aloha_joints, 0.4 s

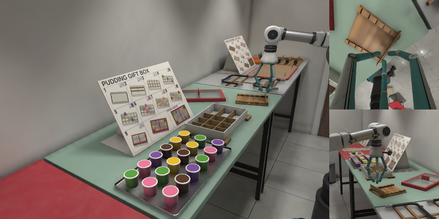R joints 121 100 -104 112 -91 98 -2, 372 -482 74, 0 0 -100, -97 -25 0, 24, tips 0 -19 199, 16 9 199, -16 9 199. Torso joints 233. Base. Camera 157 882 482, 50 -78 -37, -85 -52 -4
[2.109, 1.751, -1.821, 1.962, -1.590, 1.712, -0.038, 0.14, 0.000, -0.019, 0.199, 0.016, 0.009, 0.199, -0.016, 0.009, 0.199, 0.233, 0.000, 0.000, 0.000]

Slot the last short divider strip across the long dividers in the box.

[2.094, 1.770, -1.831, 1.947, -1.611, 1.695, -0.026, 0.14, 0.000, -0.019, 0.199, 0.016, 0.009, 0.199, -0.015, 0.009, 0.199, 0.233, 0.000, 0.000, 0.000]
